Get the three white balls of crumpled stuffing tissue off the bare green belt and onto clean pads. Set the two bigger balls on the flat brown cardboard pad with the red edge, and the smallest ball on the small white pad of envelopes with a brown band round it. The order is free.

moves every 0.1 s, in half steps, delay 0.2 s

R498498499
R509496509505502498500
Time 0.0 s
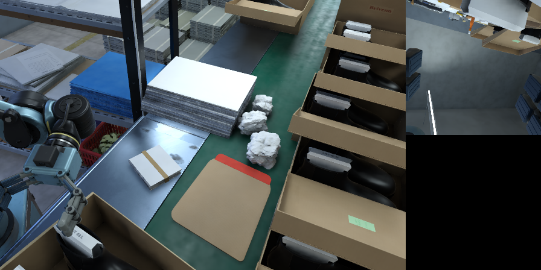C543 R427622318492515401600503492120

R523492525512504495500
R543488544520506492500
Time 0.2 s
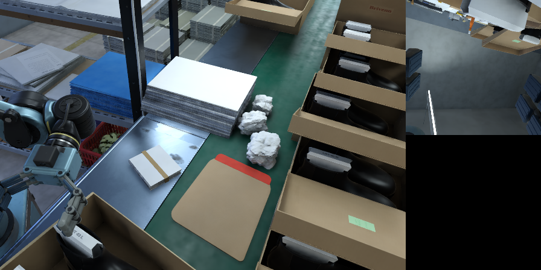C543 R428622318491516402600503492120

R558486558527508491500
R569484568530510488500
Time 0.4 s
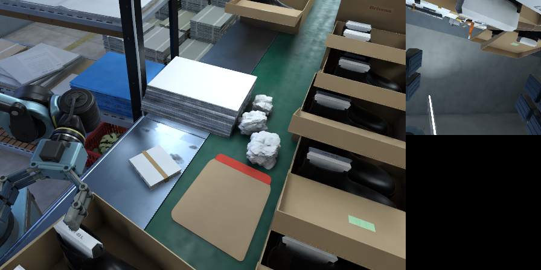C543 R431622321490520403600501490120

R573482572533510487500
R576484576536510487500
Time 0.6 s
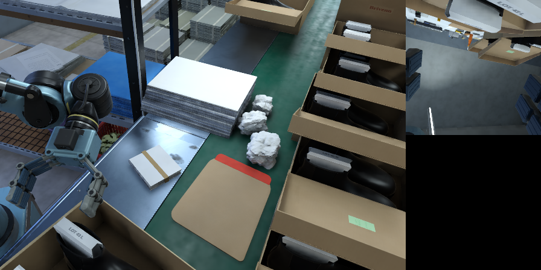C543 R438620328488530405599499487120

R578486577536512487500
R577486579534512486500
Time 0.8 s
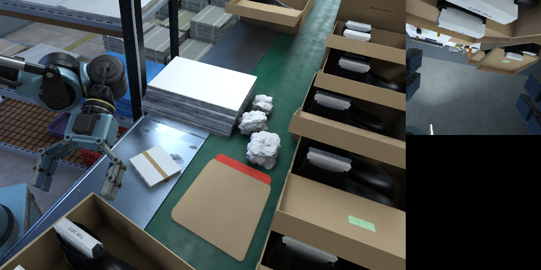C543 R445619336486542410599496483120

R577488579534510486500
R578492577536510487500
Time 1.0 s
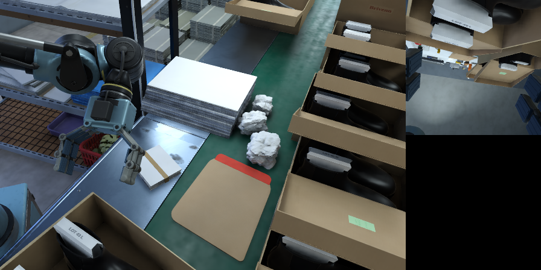C543 R456617346484556418597493477120

R578494577536510487500
R578496577533510487500
